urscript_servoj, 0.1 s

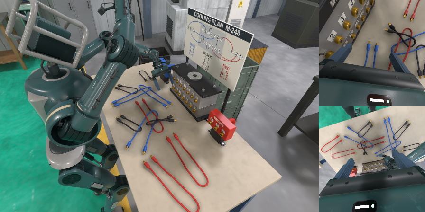R joints 136 -4 -81 58 130 -115 75, 347 64 486, 0 0 -100, 0 100 0, 110. L joints 103 34 -116 76 -48 49 -49, 585 112 140, 15 -54 -83, -96 -27 0, 110. Torso joints 407. Base. Camera 138 -728 808, 32 67 -67, 90 -43 1
servoj([2.3686, -0.0652, -1.4189, 1.0207, 2.2625, -2.0088, 1.3097]) # right
rq_move(0) # right
servoj([1.8017, 0.5951, -2.0262, 1.3335, -0.8390, 0.8634, -0.8602]) # left
rq_move(0) # left
set_torso([0.407])
set_base([0.000, 0.000, 0.0000])

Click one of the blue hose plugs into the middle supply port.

servoj([2.3683, -0.0656, -1.4191, 1.0197, 2.2623, -2.0090, 1.3091]) # right
servoj([1.7773, 0.5929, -2.0268, 1.3290, -0.8459, 0.8459, -0.8697]) # left
rq_move(90) # left
set_base([0.000, 0.000, -0.0001])
